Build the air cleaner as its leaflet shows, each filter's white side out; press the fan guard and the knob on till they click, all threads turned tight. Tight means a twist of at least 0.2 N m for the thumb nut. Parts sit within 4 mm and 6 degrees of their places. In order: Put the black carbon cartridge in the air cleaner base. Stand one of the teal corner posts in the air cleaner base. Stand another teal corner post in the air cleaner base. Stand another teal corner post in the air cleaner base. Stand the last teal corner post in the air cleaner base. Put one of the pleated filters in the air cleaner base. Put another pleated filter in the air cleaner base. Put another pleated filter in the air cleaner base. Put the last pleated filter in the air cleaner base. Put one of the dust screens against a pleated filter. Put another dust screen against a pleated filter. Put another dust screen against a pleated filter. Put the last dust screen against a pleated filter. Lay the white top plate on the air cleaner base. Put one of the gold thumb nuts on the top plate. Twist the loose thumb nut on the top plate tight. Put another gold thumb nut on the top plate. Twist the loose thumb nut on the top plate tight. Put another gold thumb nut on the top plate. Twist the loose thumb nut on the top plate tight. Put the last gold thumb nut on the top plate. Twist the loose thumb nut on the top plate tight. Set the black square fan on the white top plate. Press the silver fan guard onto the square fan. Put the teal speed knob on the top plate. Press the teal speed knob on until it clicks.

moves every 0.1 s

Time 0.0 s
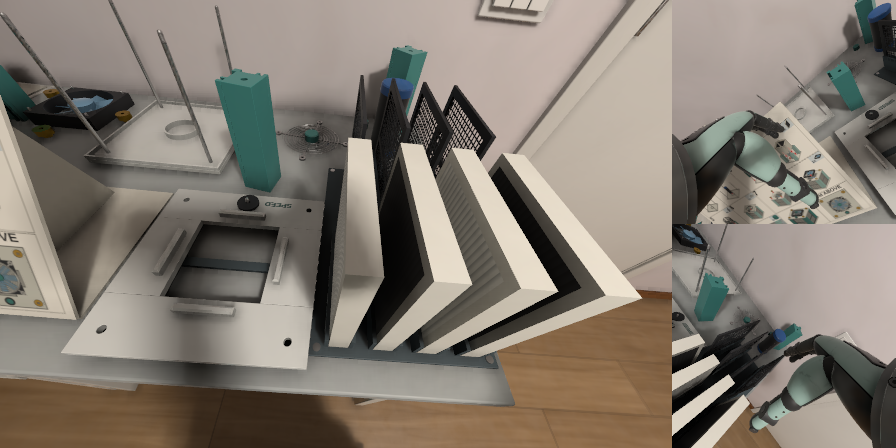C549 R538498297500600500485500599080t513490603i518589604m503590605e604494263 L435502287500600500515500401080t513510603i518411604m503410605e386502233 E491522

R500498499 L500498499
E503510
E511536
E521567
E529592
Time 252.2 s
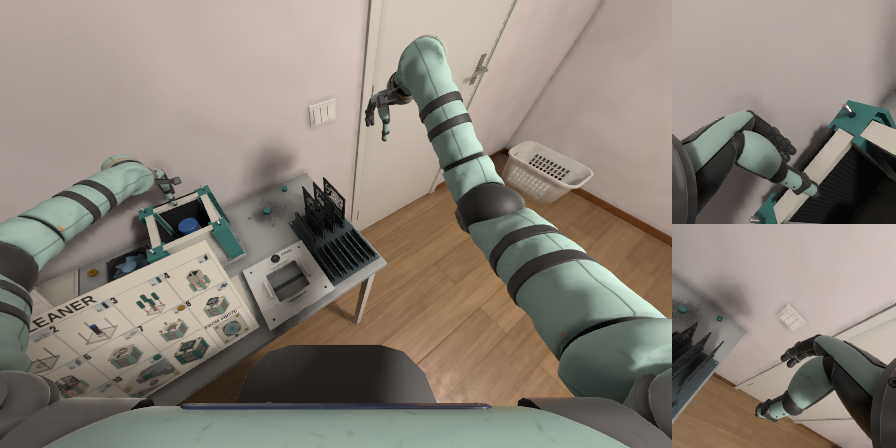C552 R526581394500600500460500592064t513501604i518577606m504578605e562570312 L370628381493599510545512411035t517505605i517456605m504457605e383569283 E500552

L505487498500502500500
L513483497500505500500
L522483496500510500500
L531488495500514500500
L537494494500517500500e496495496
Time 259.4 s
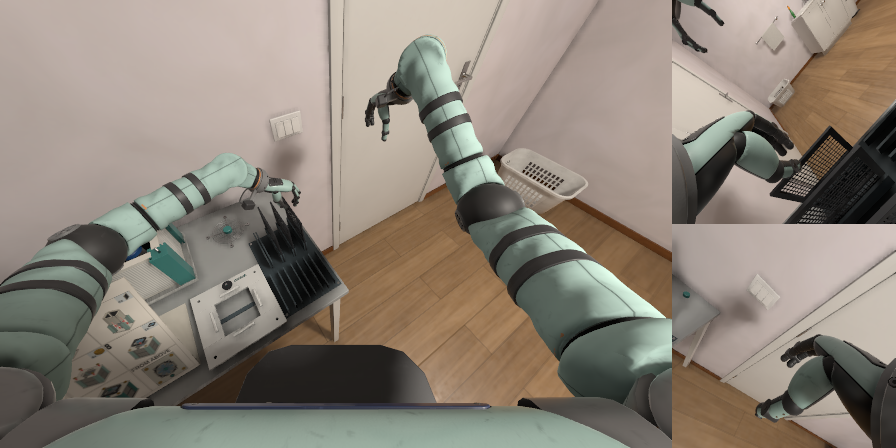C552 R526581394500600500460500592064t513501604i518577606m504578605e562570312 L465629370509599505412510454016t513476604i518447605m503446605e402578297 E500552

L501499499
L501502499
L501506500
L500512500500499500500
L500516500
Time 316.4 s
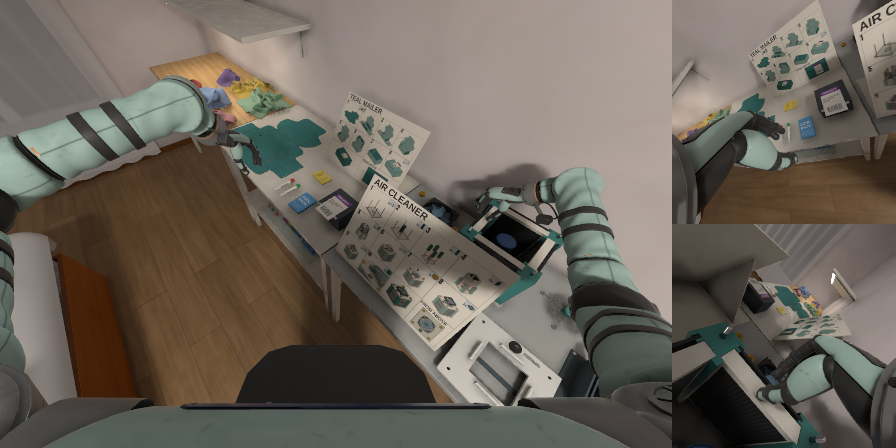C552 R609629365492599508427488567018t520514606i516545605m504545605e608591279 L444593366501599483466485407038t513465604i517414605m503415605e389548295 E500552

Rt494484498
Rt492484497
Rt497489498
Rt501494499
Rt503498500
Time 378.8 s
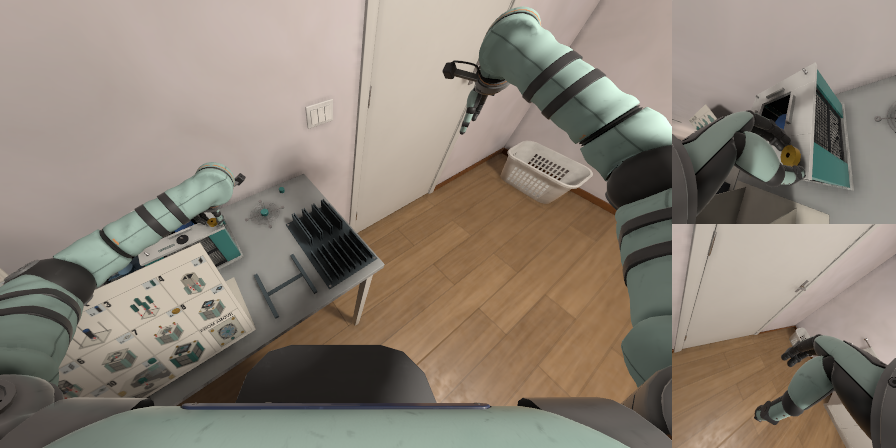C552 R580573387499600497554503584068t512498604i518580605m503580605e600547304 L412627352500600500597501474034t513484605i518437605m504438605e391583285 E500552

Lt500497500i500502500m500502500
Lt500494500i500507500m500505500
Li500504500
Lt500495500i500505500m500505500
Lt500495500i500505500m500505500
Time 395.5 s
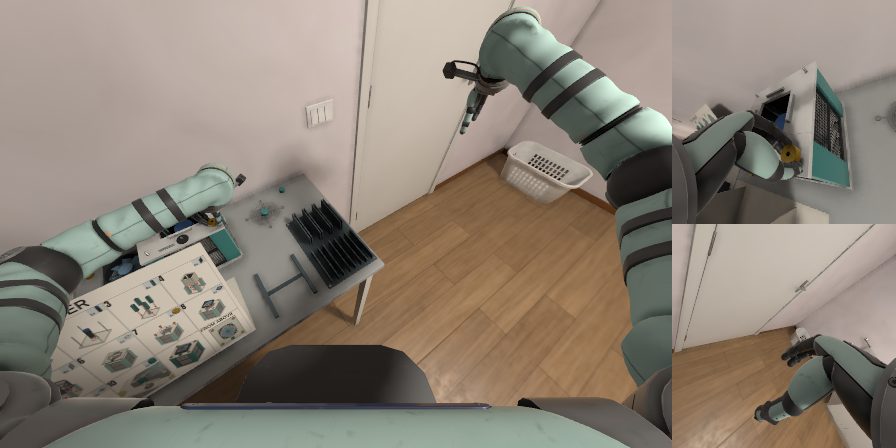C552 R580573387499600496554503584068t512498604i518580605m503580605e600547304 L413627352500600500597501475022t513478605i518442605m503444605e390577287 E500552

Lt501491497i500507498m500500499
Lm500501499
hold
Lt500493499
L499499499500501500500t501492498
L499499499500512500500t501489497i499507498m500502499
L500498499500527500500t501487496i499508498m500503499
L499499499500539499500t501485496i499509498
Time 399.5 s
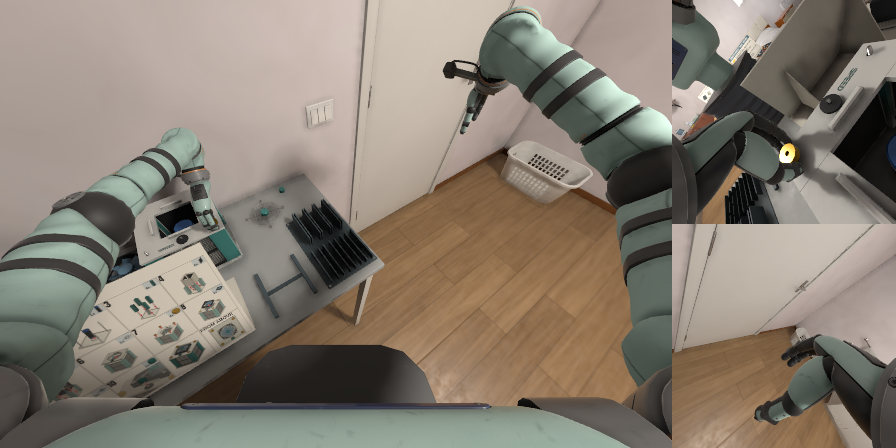C552 R580573387499600496554503584068t512498604i518580605m503580605e601547304 L412627352500600499461500592026t513479604i518440606m503441605e408568305 E500552

hold
Li500499500
hold
hold
L501498498500494500500
L501498498500479500500
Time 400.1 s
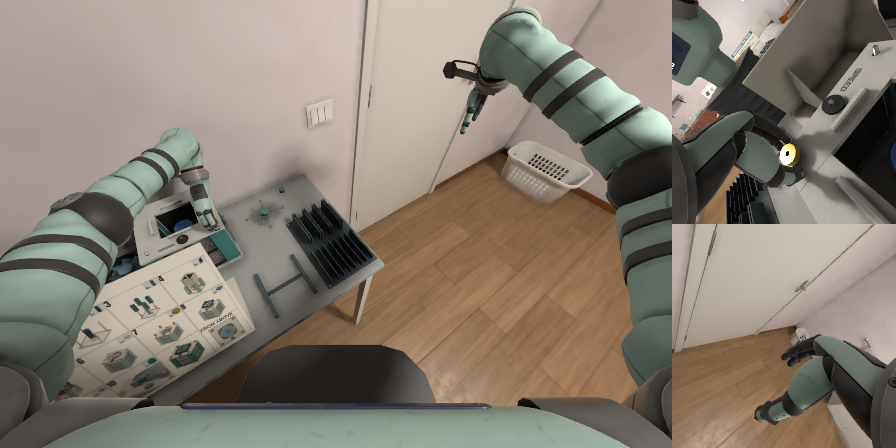C552 R580573387499600496554503584068t512498604i518580605m503580605e600547304 L412627352500600499453500588034t512484604i517437606m503438605e407568304 E500552

L500498498501465500500
L499498498501456500500
L499498497500451499500e463502472
L499499497500449499500
L500498498501449499500
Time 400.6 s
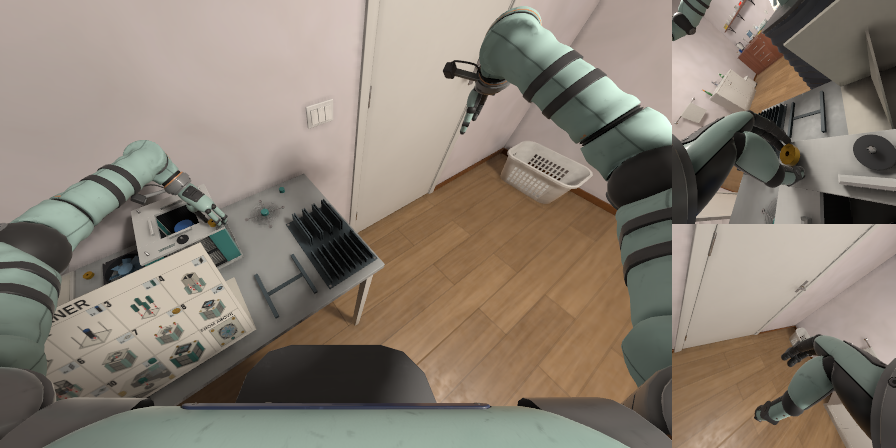C552 R580573387499600496554503584068t512498604i518580605m503580605e601547304 L412628352499600499402499521034t512484604i517437606m503438605e390569291 E500552

L501498499501449499500
L501498499501449499500
L500498499501449499500
L500498498501450499500e479482473
L501499498501452500500
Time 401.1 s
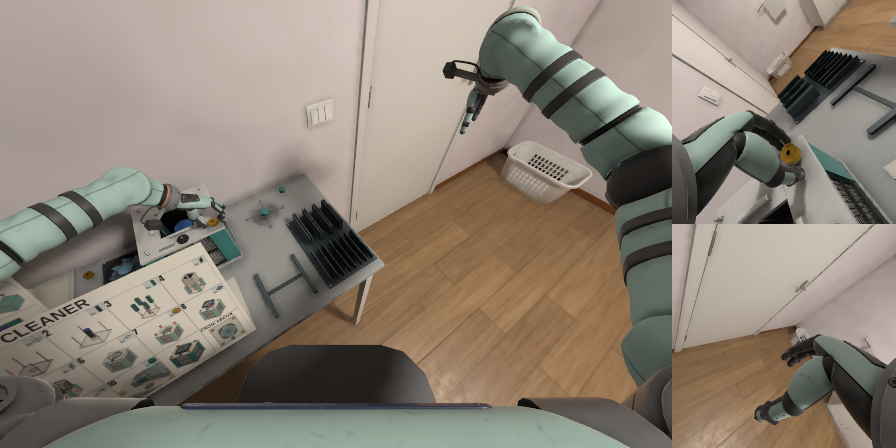C552 R580573388499600496554503584068t512498604i518580605m503580605e601547304 L412627352499600499427498432034t512484604i517437606m503438605e375564272 E500552

L501499498501453500500
L503498498501455499500e496495493
L503498498501456499500e500513494
L501498499501454500500
L500498500502451500500
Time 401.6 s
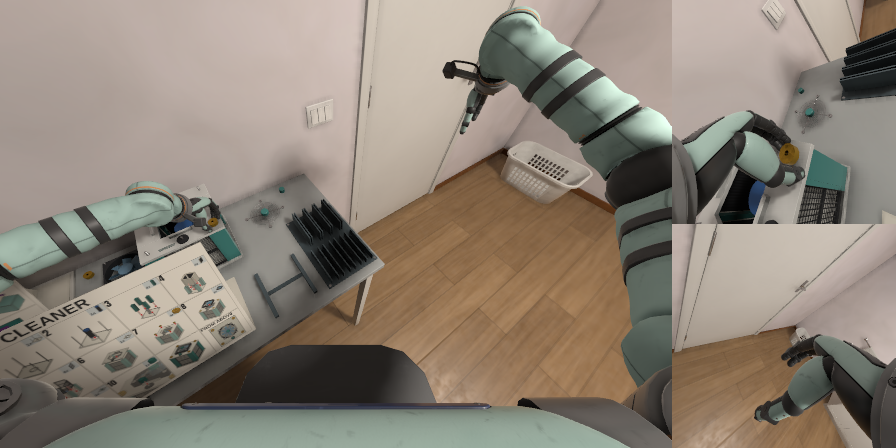C552 R580573388499600496554503584068t512498604i518580605m503580605e601547304 L413627352501600499505499400034t512484604i517437606m503438605e373564268 E500552

L500497501502449501500
L501498500501448501500
L501498500500449501500
L501498499500450502500
L501498499500453502500
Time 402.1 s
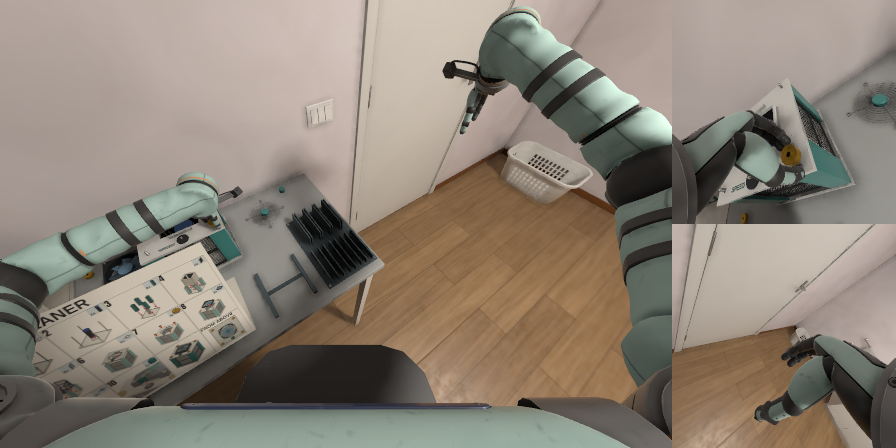C552 R580573388499600496554503584068t512498604i518580605m503580605e600547304 L412627352501600500585499447034t512484604i517437606m503438605e383576280 E500552

L501498499500459501500e526507527
L501498499499475501500
L500498499499491502500
L500498498500498501500
hold
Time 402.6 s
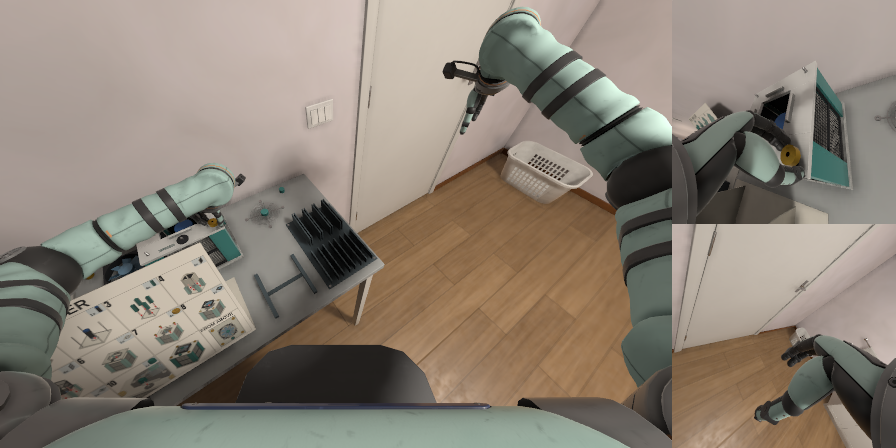C552 R580573387499600497554503584068t512498604i518580605m503580605e601547304 L412627352500600500597500475034t512484604i517437606m503438605e390578287 E500552

hold
Lt500498500i500503500m500501500
Lt500495500i500506500m500505500
Li500506500
Lt500495500i500506500m500505500
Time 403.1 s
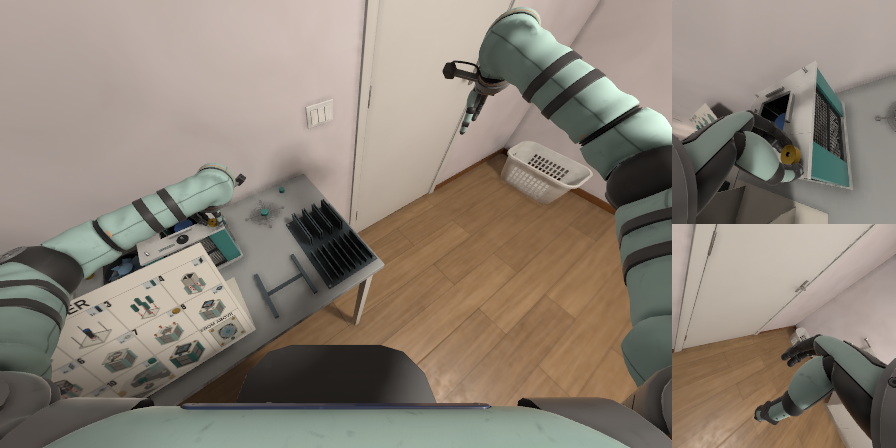C552 R580573388499600496554503584068t512498604i518580605m503580605e600547304 L412627352500600500597500475025t512480604i517443606m503442605e390578287 E500552

Lt500496500i500505500m500505500
Lt500496500i500501499
Lt500498500i500504499m501500500
Lt501491498i500509498m500501499
Lt501486496i500512497m500503498
Lt501490497i500508498m500503499
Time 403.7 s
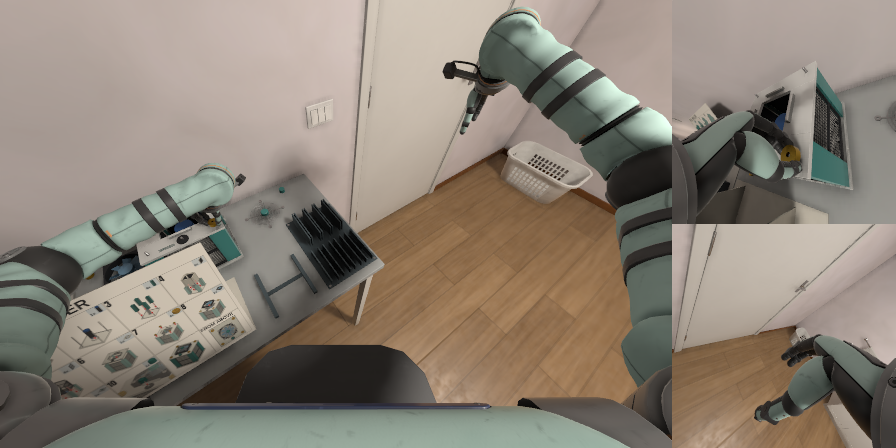C552 R580573387499600496554503584068t512498604i518580605m503580605e601547304 L412627352500600500597500475019t513477604i518445606m503445605e390577287 E500552

L500499499500501500500t501487496i499511497m500504499
L500499499500513500500t501487496m500505499
L500498498500528500500
L500499498500540500500t501486496i499511497
L500499498500548500500t501484495i499513496m501505498
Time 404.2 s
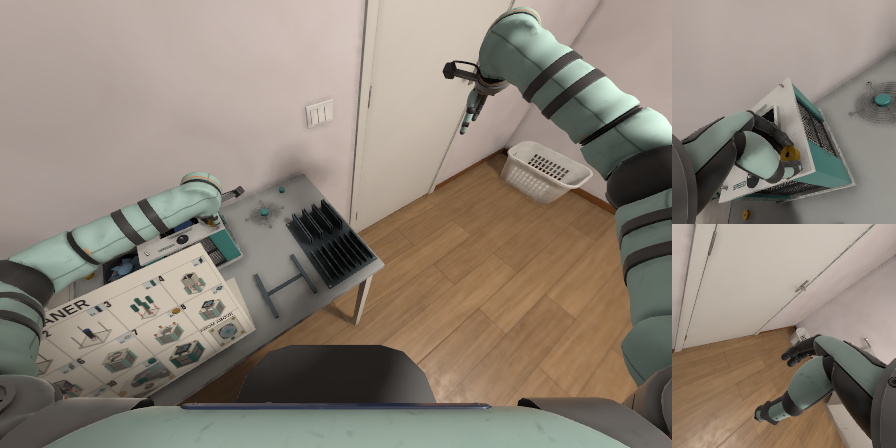C552 R580573387499600496554503584068t512498604i518580605m503580605e601547304 L413627352499600500575500434018t514476604i518446606m503446605e384576280 E500552

L500499498500551499500t501482494i499514495
L500499498500551499500t500481494m501505498
L500499498501551499500t500482494m500505498
L500499498500551499500
L500499498500550499500
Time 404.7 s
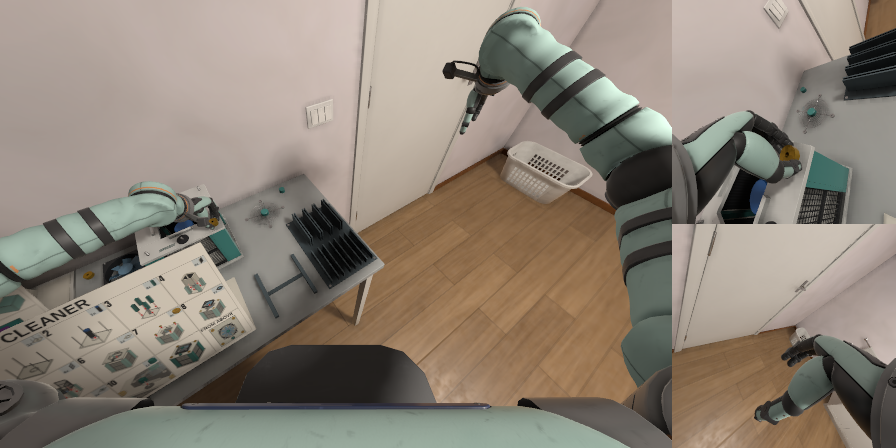C552 R580573388499600497554503584068t512498604i518580605m503580605e601547304 L413628352499600499488499401017t513476604i518446606m503446605e373566268 E500552

L499499498500548499500
L498499499500546499500
L498499499500545499500
L499498499500546499500
L499498500500549499500
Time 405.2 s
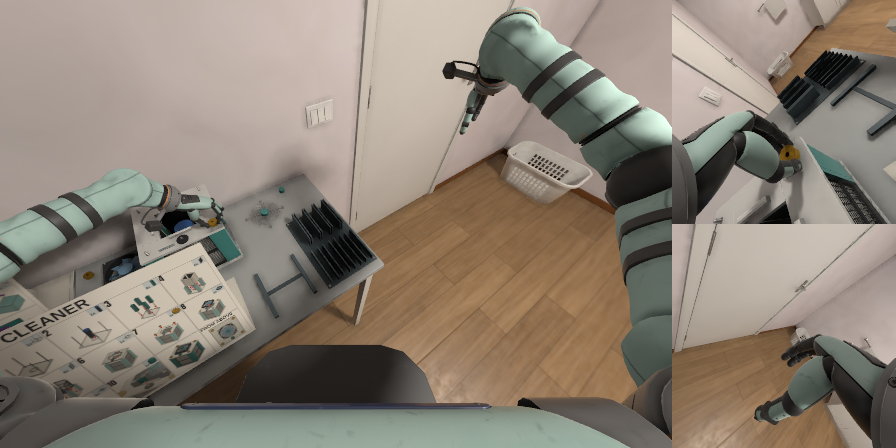C552 R580573388499600497554503584068t512498604i518580605m503580605e600547304 L412627352499600499416499447017t514476604i518446606m503446605e374565272 E500552

L500499500500551499500
L500498500500551499500
L500498500500551500500t499482494i499515495m501506498
L501499500500551500500
L501498499500551500500
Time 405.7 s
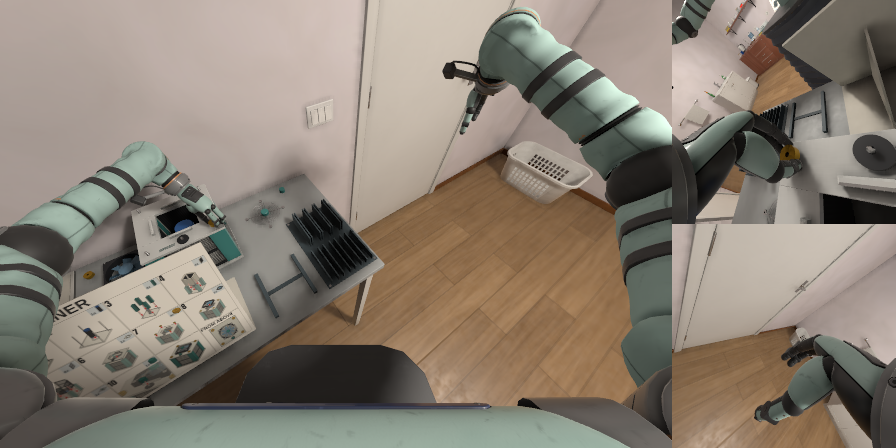C552 R580573388499600497554503584068t512498604i518580605m503580605e600547304 L412628352501600500405501531017t514476604i517446606m504446605e390570291 E500552

L501498499500551501500
L501498500500549501500
L501498500500544501500t499483494i500514495
L501498499500532501500
L501498499500516501500t498484495
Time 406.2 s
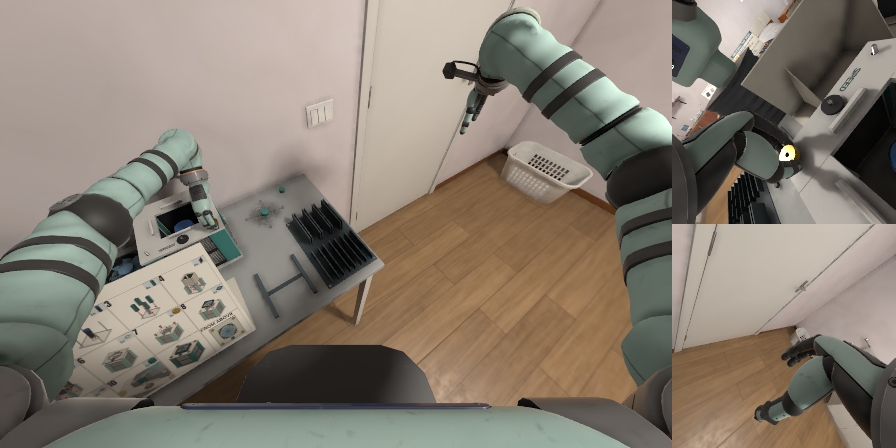C552 R580573387499600497554503584068t512498604i518580605m503580605e600547304 L412628352501600500460500592017t513476604i518446606m504446605e407568304 E500552

hold
L501498499500501501500
hold
Lt500491498i499507498m500503499
Lt500499500i500501500m500501500
Lt500501500i500499500m500499500
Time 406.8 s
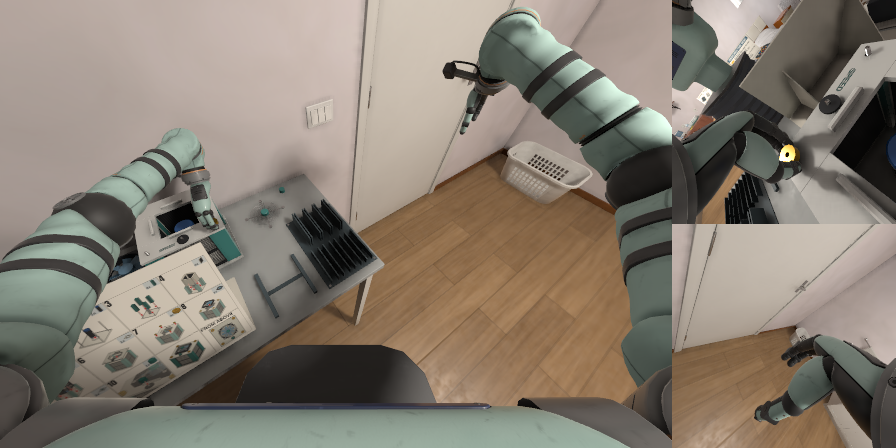C552 R580573388499600497554503584068t512498604i518580605m503580605e601547304 L412628352500600500462500592019t512477604i518445606m504445605e408568305 E500552

Lt500501500i500499500m500499500
Lt500502500i500499500m500498500
Lt500503500i500498500m500498500
L501498498t500506500i500493499m500493500
Li499492499m500495500
Li499495499
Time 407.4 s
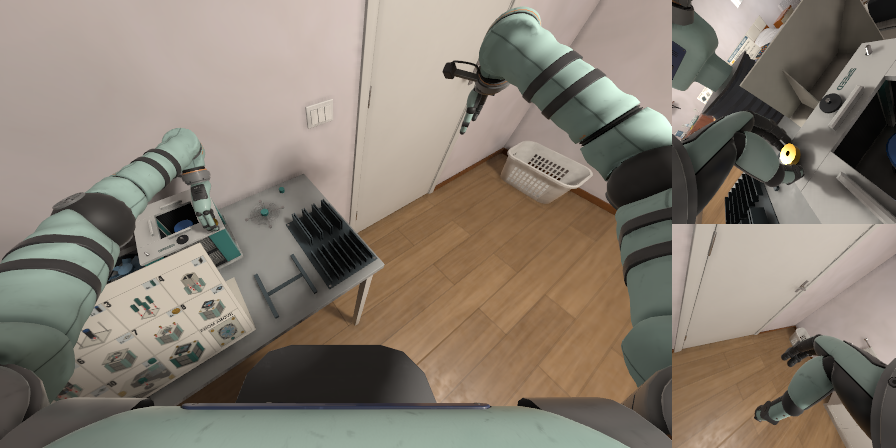C552 R580573387499600496554503584068t512498604i518580605m503580605e601547304 L412628352500600500462500592033t512483604i518437605m504438605e408568305 E500552

Li499499500
hold
hold
L500498498500492500500i500501500
L501498498500477500500
L501498498500464500500
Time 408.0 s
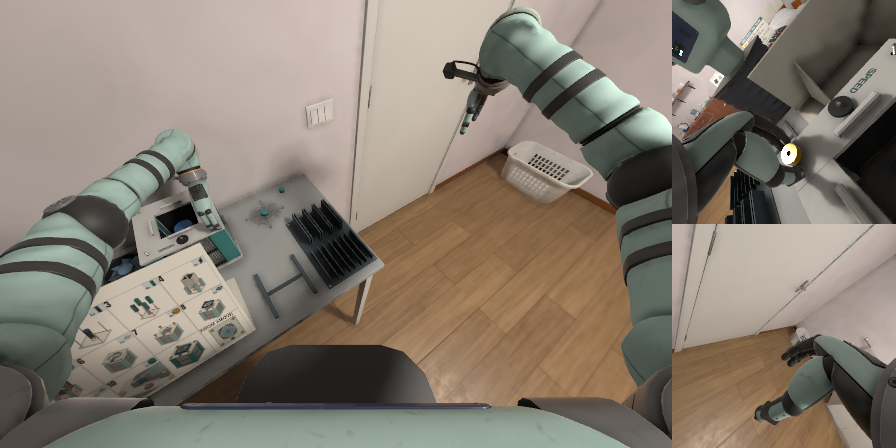C552 R580573387499600496554503584068t512498604i518580605m503580605e600547304 L412627352500600500441500581034t512484604i517437605m504437605e405568303 E500552

L499498497500455500500e468502479
L499498497500450499500
L499499498501449499500
L500499498501449499500
L500498498501449499500
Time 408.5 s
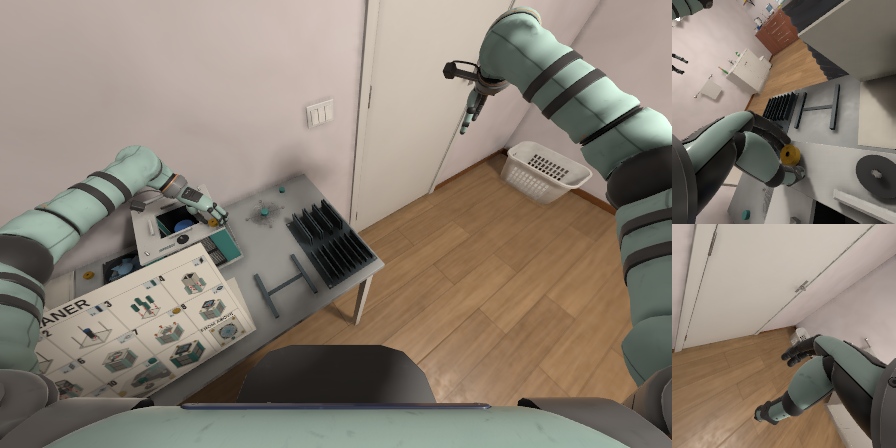C552 R580573387499600496554503584068t512498604i518580605m503580605e601547304 L413628352499600499401499510034t512484604i517437605m504437605e386570286 E500552

L500498499501449499500e470492463
L501498499501449499500
L501498498501450499500
L501498498501452500500
L501498498501453500500
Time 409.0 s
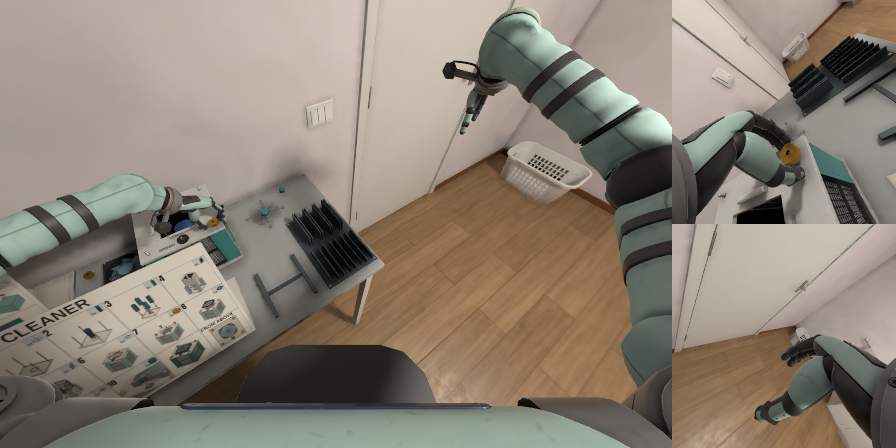C552 R580573388499600496554503584068t512498604i518580605m503580605e601547304 L412628352498600499441498419034t512484604i517437605m504437605e373562271 E500552

L502498498501455499500e496497492
L503499499501456499500
L501498500501453500500
L500498500501450500500
L500498500501448501500
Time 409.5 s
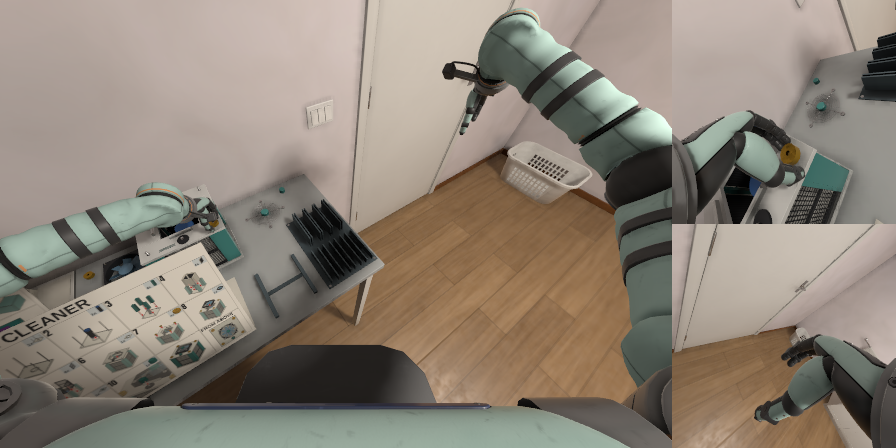C552 R580573388499600496554503584068t512498604i518580605m503580605e601547304 L413628352501600499517499401034t512484604i517437605m504437605e374566270 E500552

L501498500501449502500
L501498500501449502500
L501498499500449501500
L501498499500454501500
L501498499500461502500e525506527
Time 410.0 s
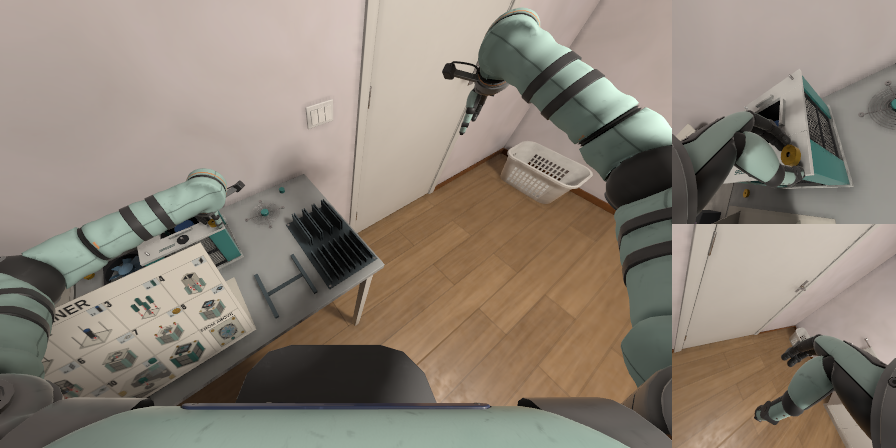C552 R580573388499600496554503584068t512498604i518580605m503580605e600547304 L412628352501600501593499462034t512484604i517437605m504437605e386577283 E500552

L501497499500476502500
hold
L500498499499498501500
hold
L500499498500500500500
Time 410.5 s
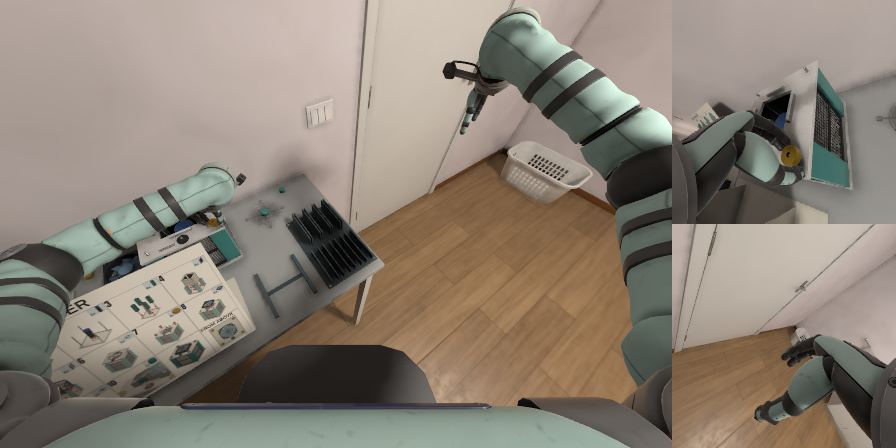C552 R580573387499600497554503584068t512498604i518580605m503580605e601547304 L413627352500600500597500476034t512484604i517437605m504437605e390577288 E500552

hold
L500498499t500498500i500502500m500502500
Lt500495500i500504500m500505500
Li500504500m500505500
Lt500496500i500504500m500505500
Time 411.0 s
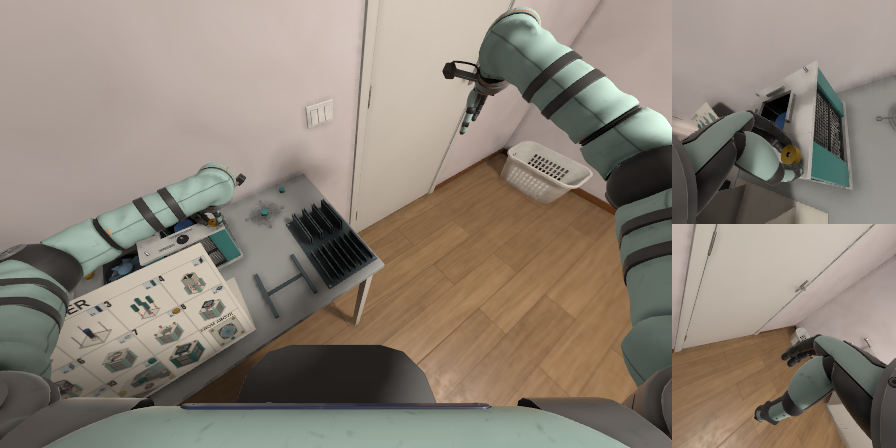C552 R580573388499600496554503584068t512498604i518580605m503580605e600547304 L412627352500600500597500476025t512480604i517441605m504442605e390577287 E500552

Lt500496500i500504500m500505500
Lt500496500i500504500
Lt500499500i500501500m500501500
Lt501491498i500505499m500503499
Lt502484495i500510497m500505498
Lt502481493i500512496m500506497
Lt502480494i499514496m500508497
L500499499t501484495i499512497m500506498
L500499499500502500500t501487497i499509498m500505499
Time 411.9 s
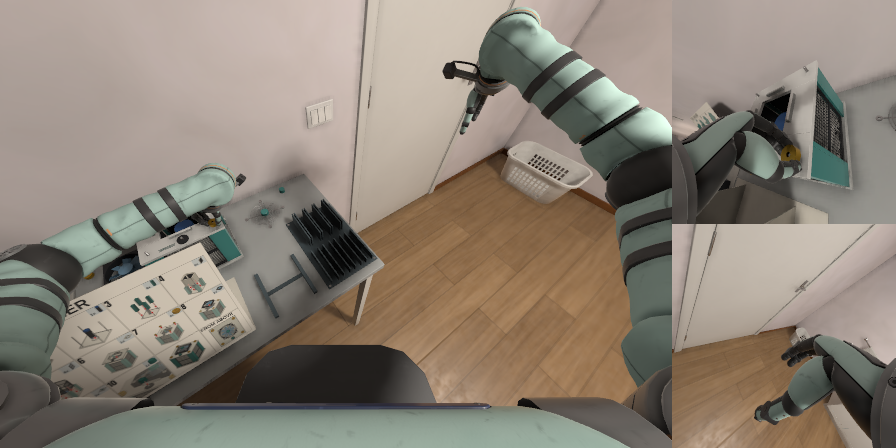C552 R580573388499600497554503584068t512498604i518580605m503580605e600547304 L412627352500600500597500476018t513476604i517445605m503447605e390577287 E500552

L500499499500515500500t501487496i500509497
L500499499500530500500
L500499499500541500500t501485496i500510497
L500499498500548499500t501483495i499511497m501505498
L500499498500551499500t501481493i499513496m501506497e474480473
